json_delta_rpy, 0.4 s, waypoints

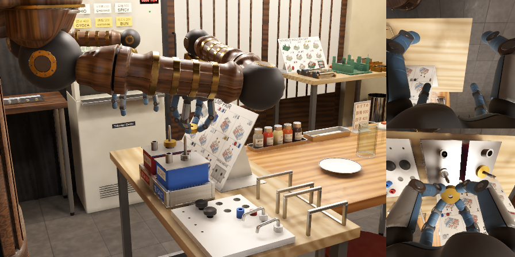R 546 91 228, 0 20 -98, 71 69 14, 38, tips 0 -29 178, 29 0 178, 0 29 178, -29 0 178. L 498 570 194, 1 -1 -100, -70 71 -1, 176, tips 0 98 179, 97 0 179, 0 -98 179, -98 0 179. Base. Camera -26 -1191 639, 39 87 -29, 91 -42 -2

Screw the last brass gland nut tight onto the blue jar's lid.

{"right": {"position": {"x": -23.7, "y": -0.2, "z": -22.7}, "grip": 0.12, "thumb": {"thumb_x": 0.0, "thumb_y": 9.6, "thumb_z": -4.2}, "index": {"index_x": -14.5, "index_y": -1.1, "index_z": -6.6}, "middle": {"middle_x": 0.0, "middle_y": -14.1, "middle_z": -6.8}, "ring": {"ring_x": 15.1, "ring_y": -0.7, "ring_z": -7.0}}, "left": {"position": {"x": 0.1, "y": -0.1, "z": -0.1}, "thumb": {"thumb_x": 0.0, "thumb_y": 0.3, "thumb_z": 0.2}, "index": {"index_x": 0.1, "index_y": 0.1, "index_z": -0.1}, "middle": {"middle_x": 0.7, "middle_y": -0.9, "middle_z": 0.3}, "ring": {"ring_x": -0.2, "ring_y": 0.7, "ring_z": -0.1}}}
